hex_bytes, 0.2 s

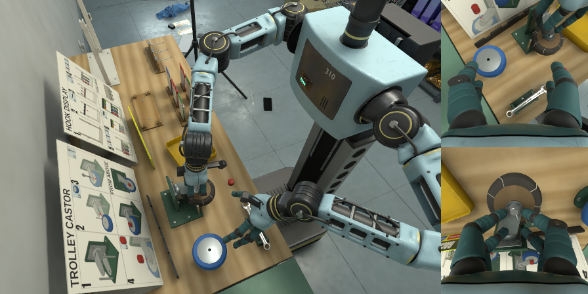R -81 766 396, -12 99 -2, 25 1 -97, 23, tips 18 -19 131, 19 19 131, -19 19 131, -19 -19 131. L 47 708 272, -63 77 12, 20 0 98, 112, tips 19 66 132, 19 -66 131, -19 -66 131, -19 66 131. Base. Camera 1672, 0 81 59, 100 -1 0

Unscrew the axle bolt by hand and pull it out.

8157A780387981DD39CCA800800800800800800800800800800800800800800800800800800008800800800800800800800800800800800800800800800
